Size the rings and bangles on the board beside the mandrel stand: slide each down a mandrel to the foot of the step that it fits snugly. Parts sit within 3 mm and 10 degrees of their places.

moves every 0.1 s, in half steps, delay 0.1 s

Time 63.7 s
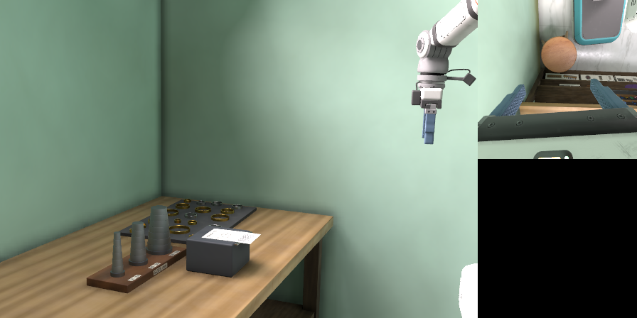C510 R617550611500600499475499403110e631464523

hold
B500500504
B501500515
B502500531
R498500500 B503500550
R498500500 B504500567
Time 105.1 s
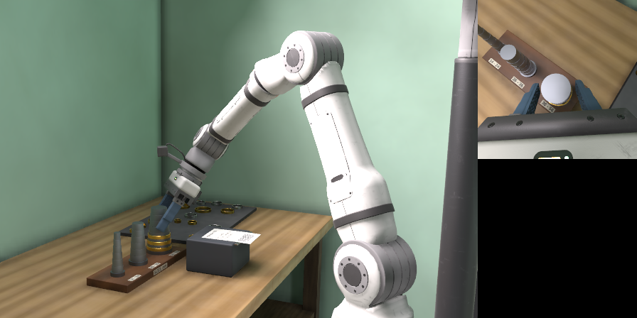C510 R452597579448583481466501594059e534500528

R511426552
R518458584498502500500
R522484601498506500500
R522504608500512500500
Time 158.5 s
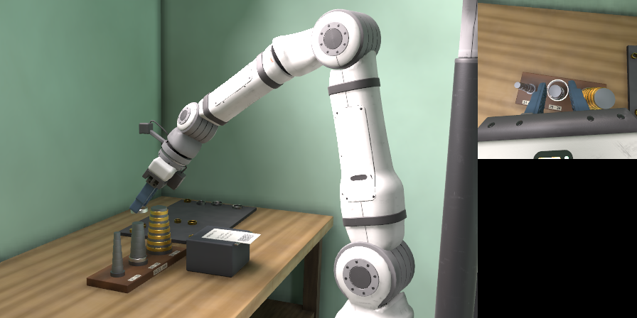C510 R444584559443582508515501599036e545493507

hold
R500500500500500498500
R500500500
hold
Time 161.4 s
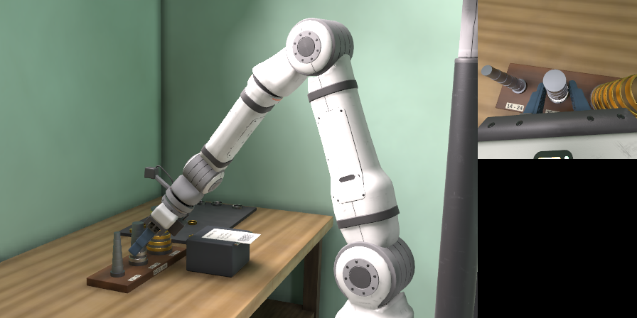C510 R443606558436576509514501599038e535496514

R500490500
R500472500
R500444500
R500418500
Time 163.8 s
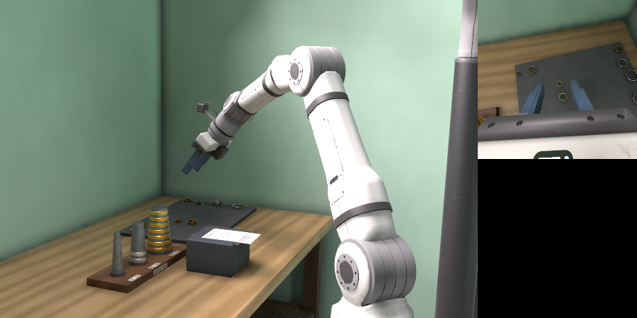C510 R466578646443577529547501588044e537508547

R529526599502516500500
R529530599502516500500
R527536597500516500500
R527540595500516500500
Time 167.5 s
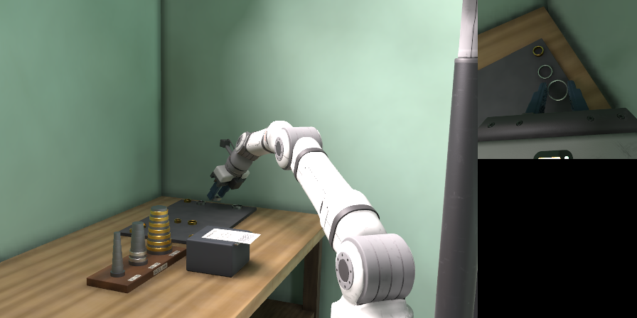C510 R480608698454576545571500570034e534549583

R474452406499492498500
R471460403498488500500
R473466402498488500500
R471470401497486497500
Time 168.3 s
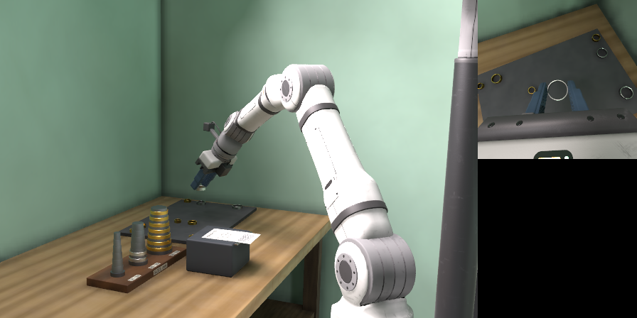C510 R470592657450578537560500580034e535515555

R470480397499484498500
R470480397497482497500
R470482397497482497500
R470486399499482498500
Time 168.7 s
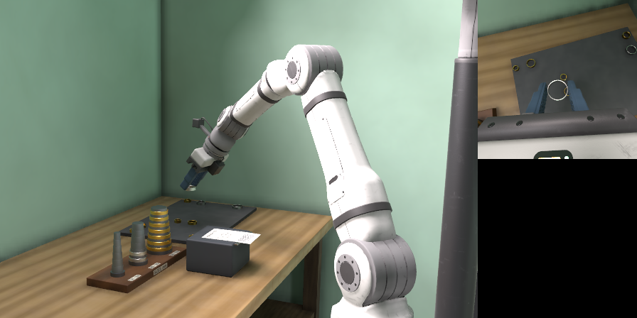C510 R465588638447579532551500586034e536505542

R470488397499482498500
R470488397498482500500
R470488397498484500500
R470490397499484498500
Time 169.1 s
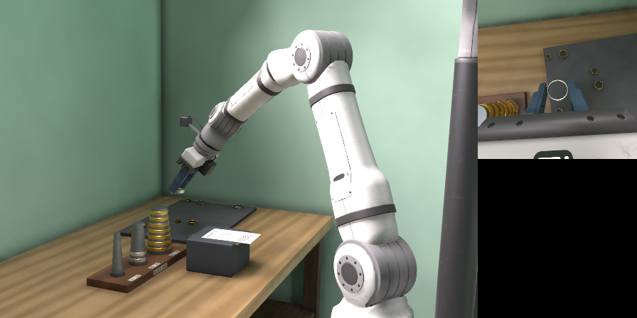C510 R458585614445580523539500592034e538499530

R470492397497484497500
R470494397497484497500
R471496395499484498500
R471498395499486498500
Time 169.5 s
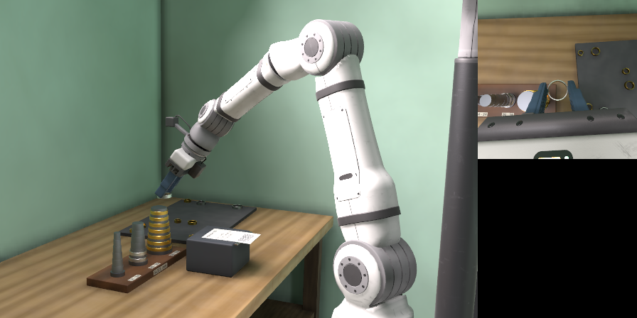C510 R452583592444581516528500596034e540496519

R470498397498486500500
R472500399498488500500
R474502406500490500500
R478504425500492498500
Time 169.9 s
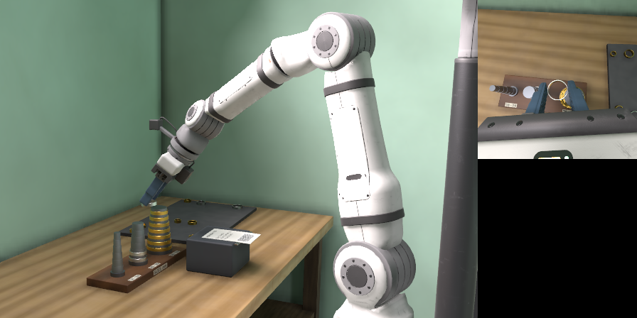C510 R447583570444582510519500598034e544493510

R485502449498494500500
R494502474498496500500
R500500492
hold
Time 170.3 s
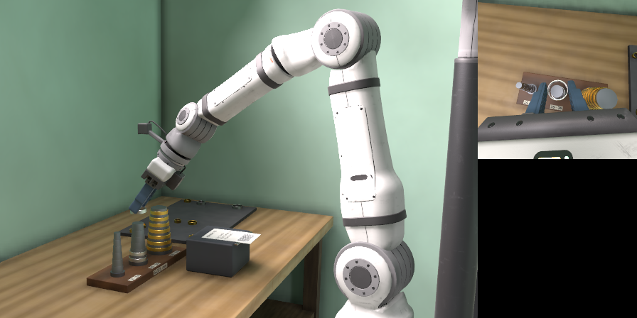C510 R444584559444582508515500599034e545493507

hold
R498516500
R497536497
R497556497
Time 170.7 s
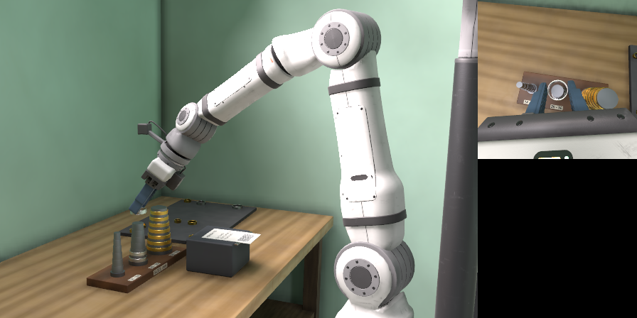C510 R444584558444582508514500599034e544493507

R498562500
R500554500
R500540500
R500524500
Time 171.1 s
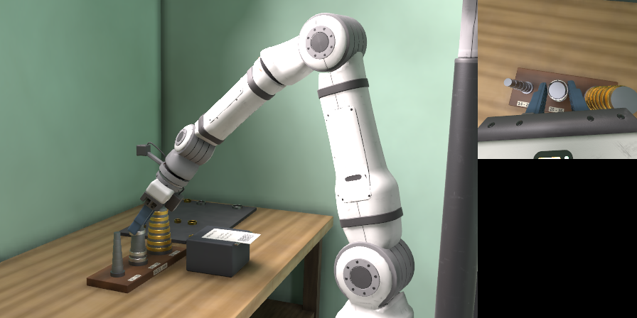C510 R443596558444582508514501599034e539494510

R500516500
R500510500501500504500
R502508499501500506500
R502508500500500508500
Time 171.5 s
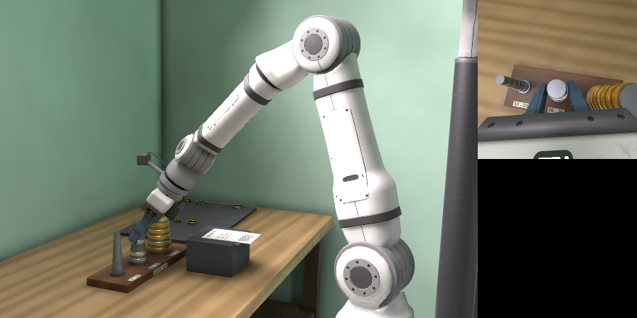C510 R443600558444582508514501599034e537495512

R500508500502500509500
R500510500502500509500
R500510500502500509500
hold
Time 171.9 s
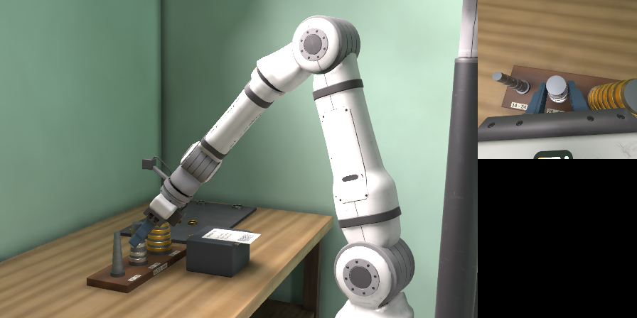C510 R443602558438578509514500599034e537495512

hold
hold
R500502500500500500510
R500502500500500500507
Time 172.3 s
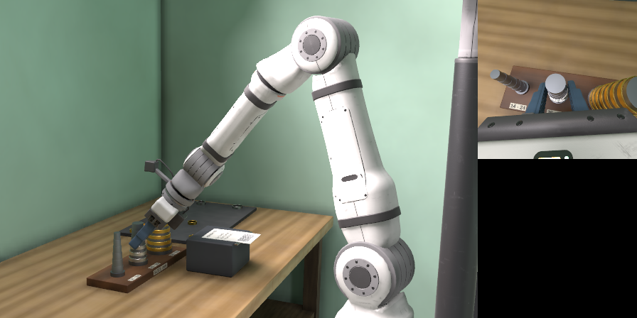C510 R443603558436576509514500599034e537495513

hold
hold
R500496500
R500480500
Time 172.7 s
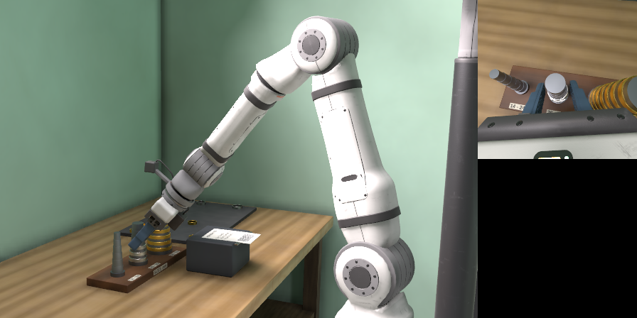C510 R443603558436576509514500599041e537495513

R500460500
R500432500
R503416505
R516418528
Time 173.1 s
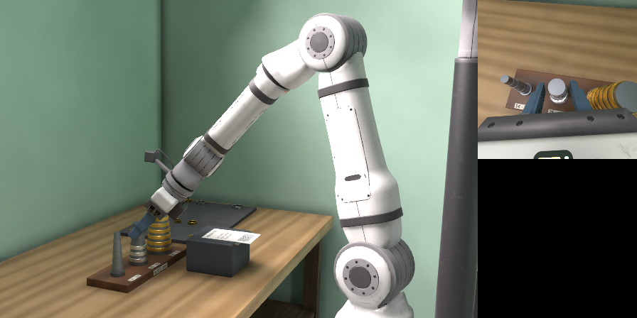C510 R443598558436576509514501599041e541494510

R533434555
R544458578
R548478585
R551496590
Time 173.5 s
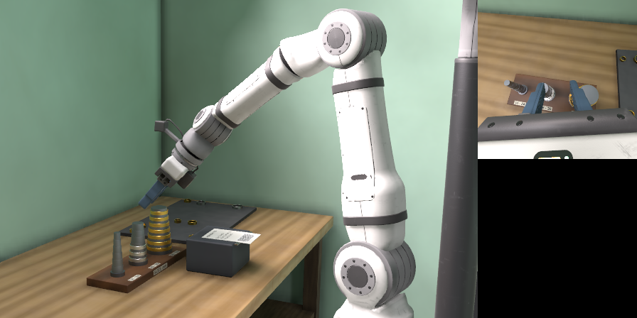C510 R449581568436577509514500599041e547492508

R551506592
R551516590
R550526587
R550534585
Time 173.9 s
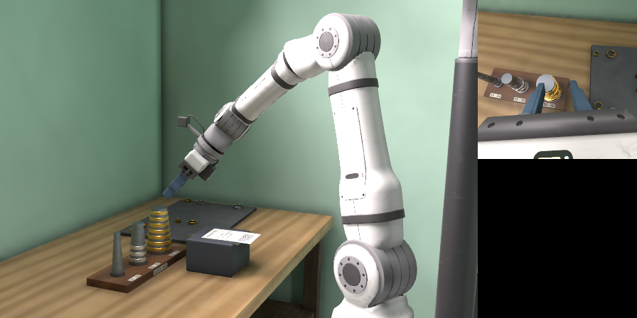C510 R458581585436576509514501599041e546494516

R549540583
R545548580
R544556576
R540562569
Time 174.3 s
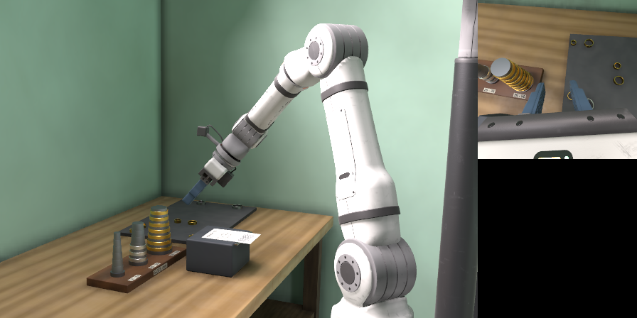C510 R469590605436576508514501599041e544498529

R534564559
R525554543
R516538528
R509518512
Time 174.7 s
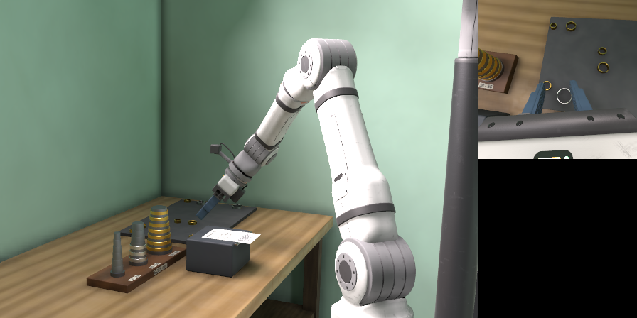C510 R476603617436576508514501599041e542504542

hold
hold
hold
R500518500
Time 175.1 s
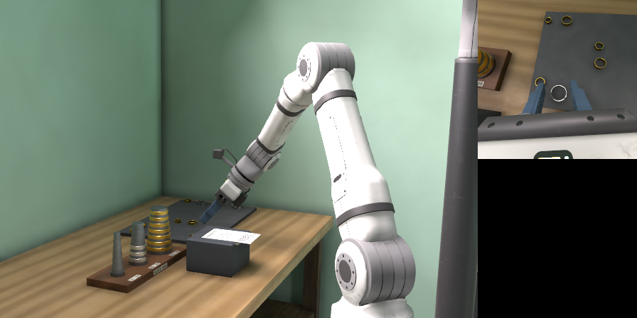C510 R477605619436576509514501599041e542505544

R500536500
R500544500
R500536500
R500520500
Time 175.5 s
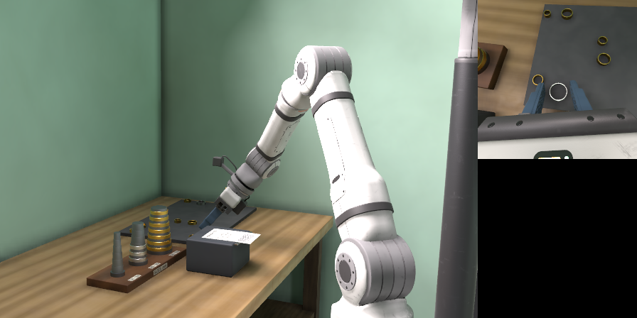C510 R477611619436576509514501599041e541507547

R500508500
hold
R502500499500500500492
hold
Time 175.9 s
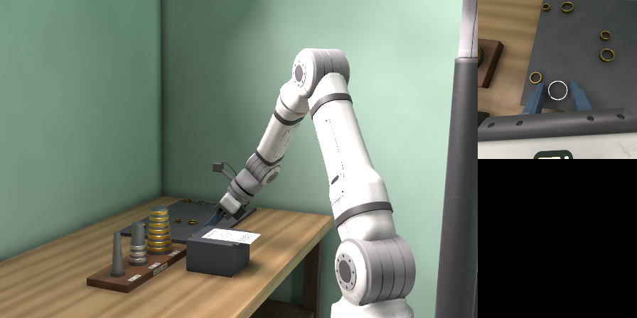C510 R477614619436576509514500599041e540508548

R500498500
hold
R500500500500500500492
R500500500
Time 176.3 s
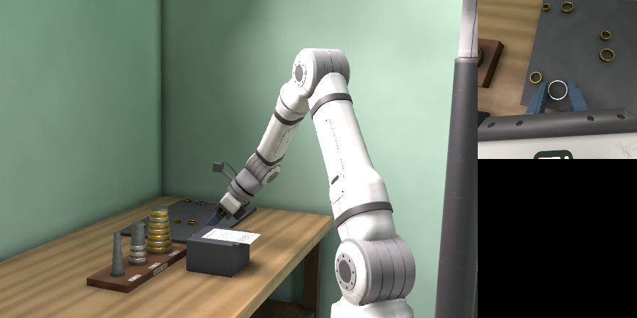C510 R477614619436576509514501599033e540508548

R500500500500500500492
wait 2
R500482500
R499462498
R497434493
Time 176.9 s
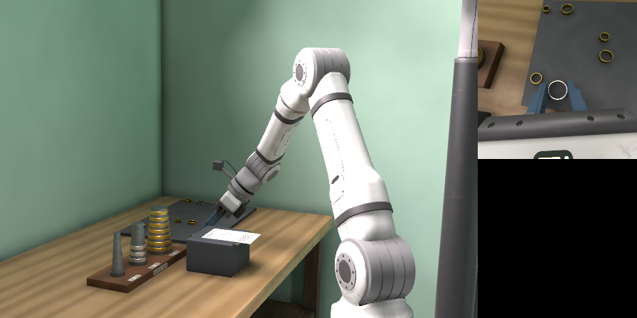C510 R477611619436576509514500599032e541508548

R493416488
R488404479499500498500
R481406469
R473414455499500496500
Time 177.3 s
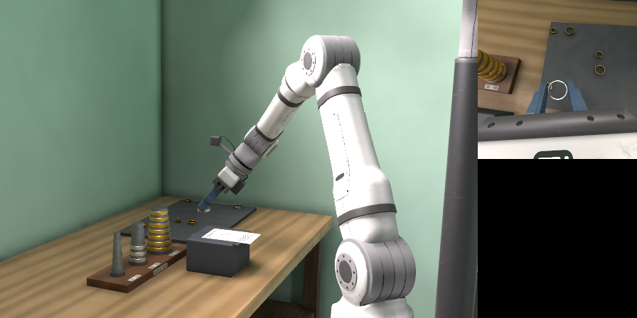C510 R476597616436577509514501599032e543502538

R466424443
R461440429499500496500
R454456422
R450472415499500498500
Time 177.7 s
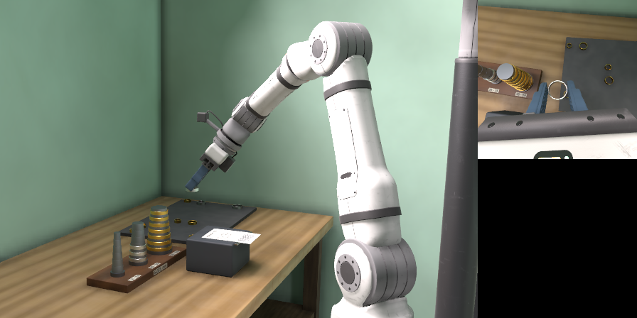C510 R468580603439579509515500599032e545496525

R450484413499500496500
R451496411
R448504412499498498500
R448512412499498498500
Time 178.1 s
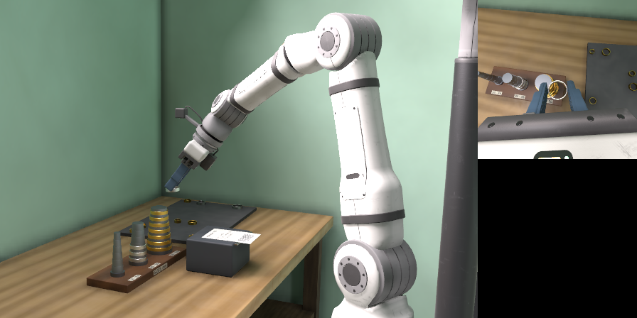C510 R458577584441581509515500599032e546493514

R450516413499500496500
R452520415
R454520422
R466518441
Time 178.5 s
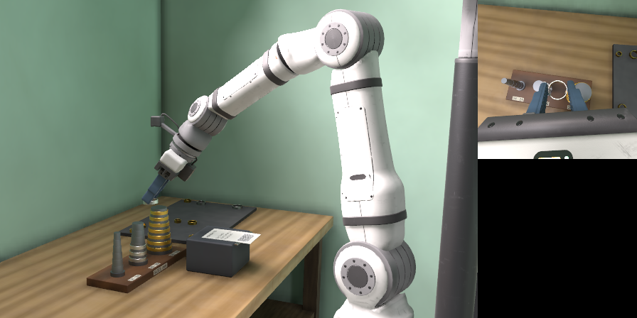C510 R449580568443582508515500599032e546493508

R478512460
R490506481498500500500
R496502493
hold
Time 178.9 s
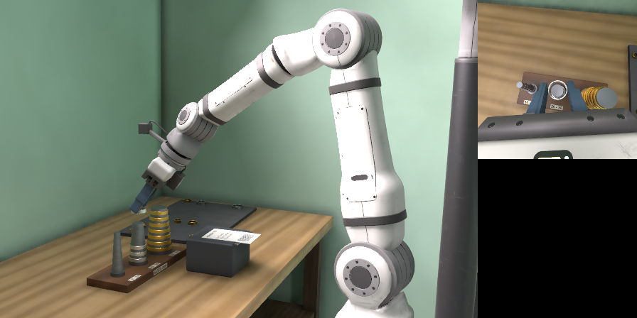C510 R444583559444582508515501599032e545493506

hold
R498512500
R496528499
R497542497
R500548500
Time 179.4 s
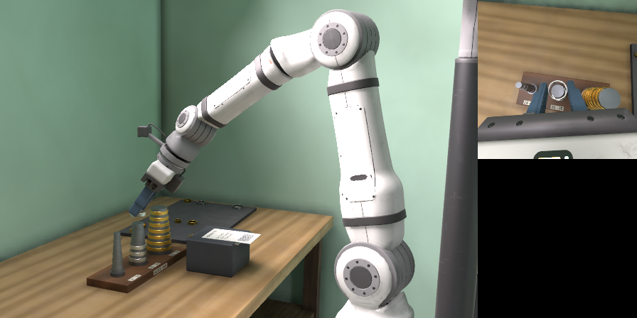C510 R443586558444582508515501599032e544493507

R502542500
R500530500
R500520500
R500514500
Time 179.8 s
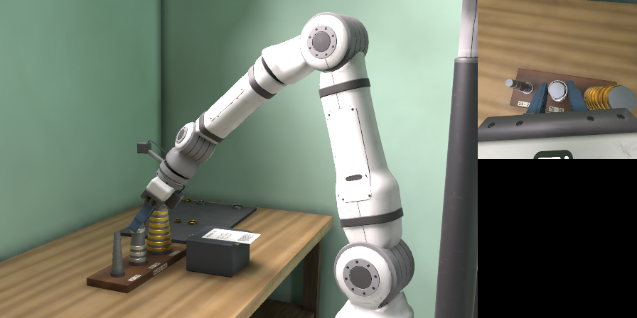C510 R443594558444582508515501599032e540494510

R500510500501498502500
R502508499503500507500
R502508499502500509500
R500510500502500509500
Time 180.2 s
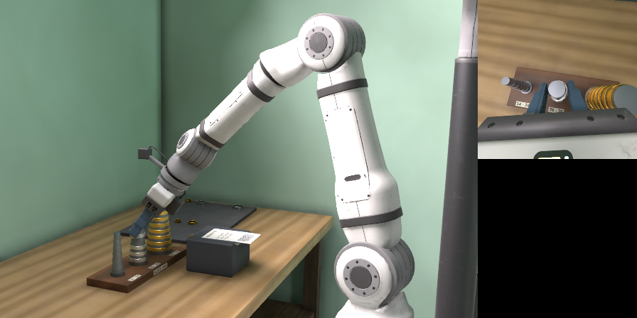C510 R443597558442581508514501599032e539494511

R500510500500500508500
R500510500500500508500
R500508500
hold
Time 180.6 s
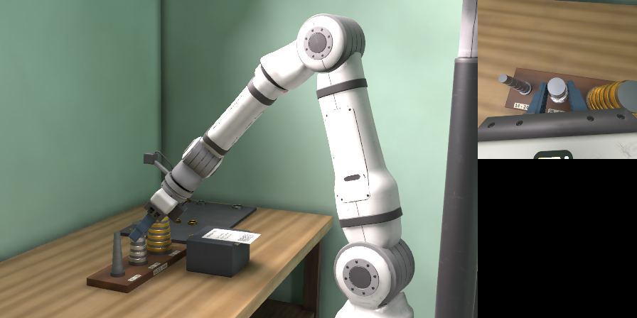C510 R443599558437577509514501599032e539494511

hold
R500500500
R500500500500500500510
R500500500500500500508
hold
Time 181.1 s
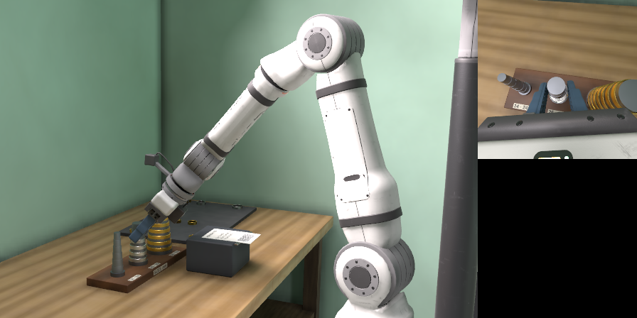C510 R443599558436576509514501599032e539494511

hold
R500496500
R500480500
R500460502
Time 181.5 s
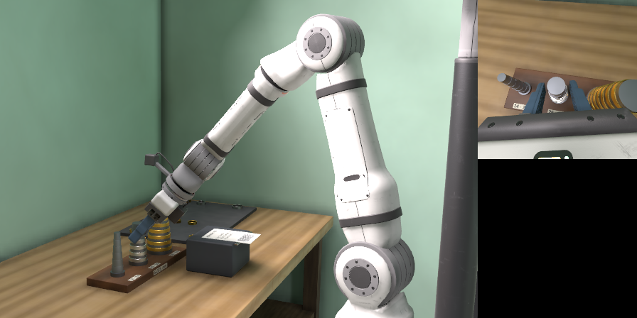C510 R443599558436576509514501599040e539494511

R504436511
R511420525
R523428552
R533448577
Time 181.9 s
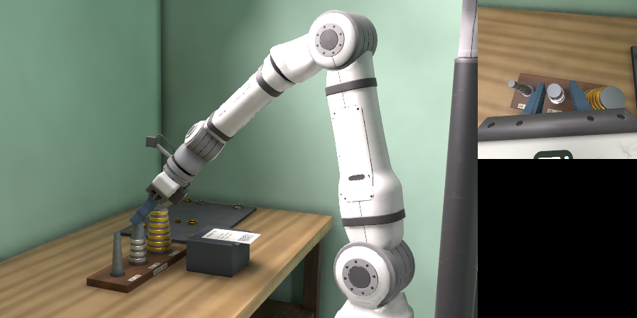C510 R444587561436576509514501599040e545493508

R538466593500502500500
R540472595
R541478598500504500500
R541484600500506498500
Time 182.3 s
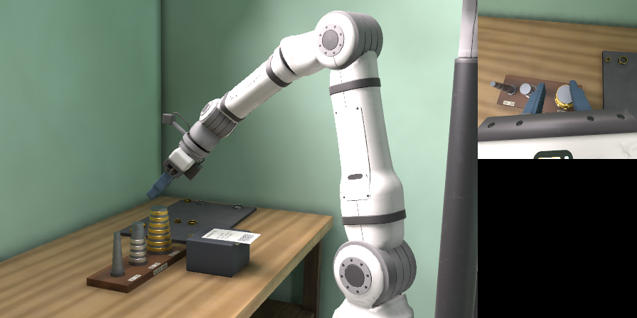C510 R451578578436576509515501599040e546493511

R541488598500506498500
R541492598500506500500
R543496598500508500500
R543498600502508500500
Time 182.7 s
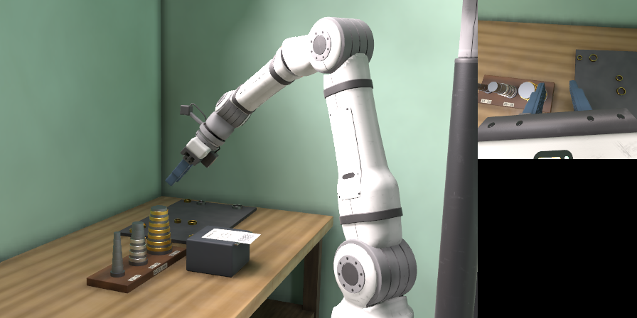C510 R460576599437577511519501598040e544495521

R541500598502508500500
R541504600500508500500
R541506600500508500500
R543510598502508500500
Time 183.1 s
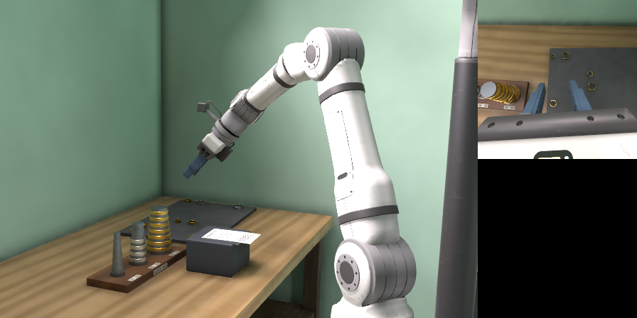C510 R468576620437577515524501597040e543499532

R541514598502508500500
R541516598500508500500
R541522598500508500500
R542524596500508500500
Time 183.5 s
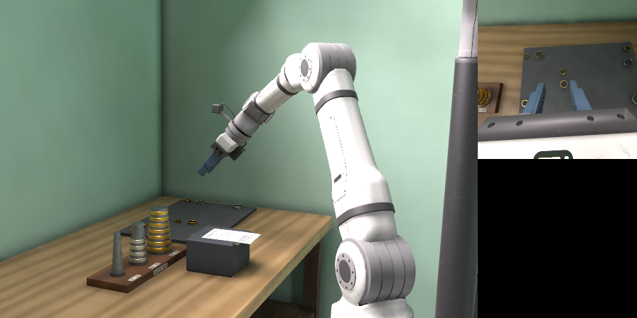C510 R476578641438577518529501596040e543506546

R540528593502508500500
R540534593502508500500
R539538591500508500500
R539542591500508500500
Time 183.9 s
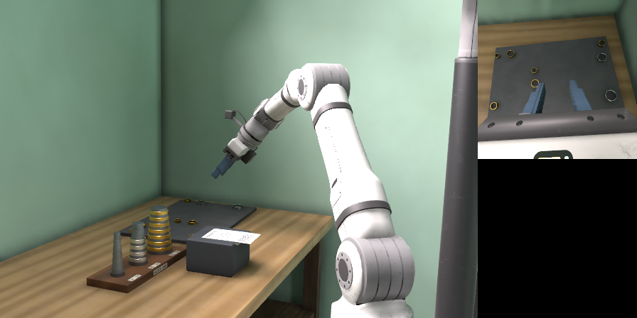C510 R484584661439577521534501594040e543517561

R535548588502506500500
R536554586502506500500
R533558579500506500500
R531558571
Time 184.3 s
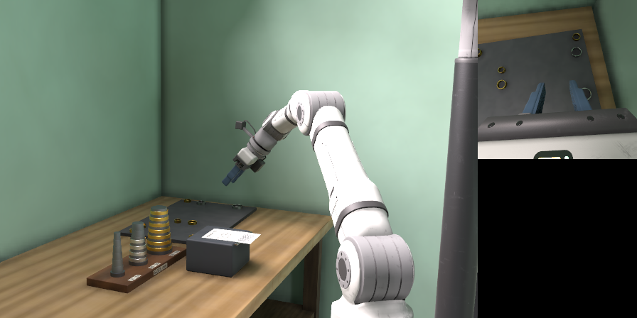C510 R492594680440577524538501592040e545533576

R523548552502504500500
R516534537
R506516518
hold
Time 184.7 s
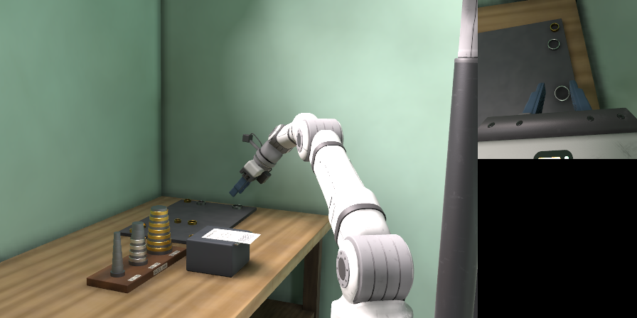C510 R497605691441577526541501591040e546548585

hold
hold
R502518500
R502536500
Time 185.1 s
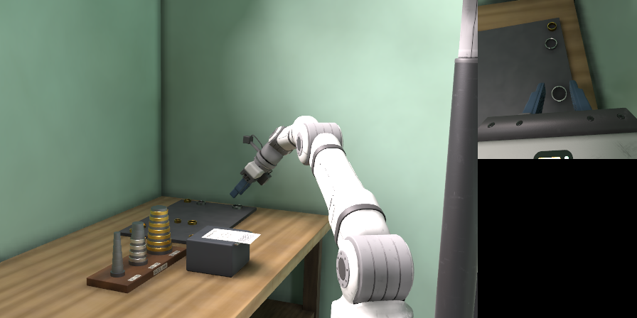C510 R497605692441577526541501591040e546549586

R500544500
R500536500
R500520498
hold
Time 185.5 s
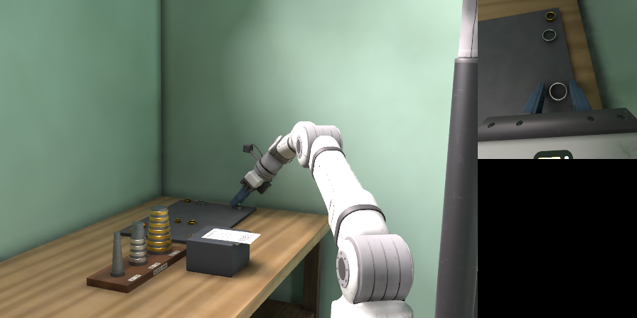C510 R497613692441577526541501591040e546551587

R500500500
R500500500500500500492
R500500500
hold
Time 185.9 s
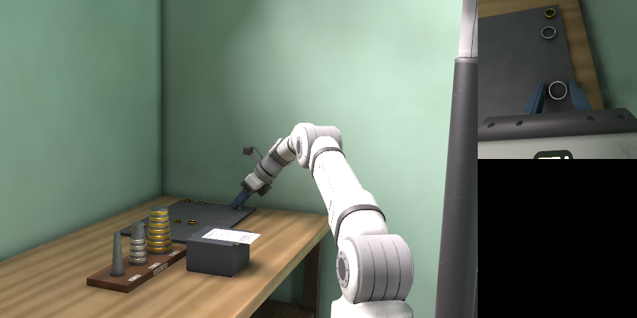C510 R497614692441577526541501591040e546551587

hold
R500500500500500500492
hold
hold
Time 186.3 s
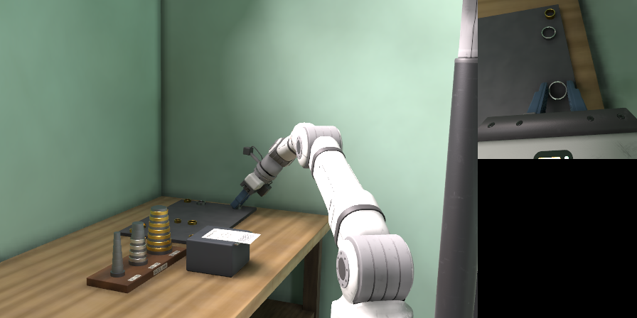C510 R497614692441576526541501591031e546551587

hold
R500500500500500500492
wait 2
R499480498
R497456493
R492428480
R486416464
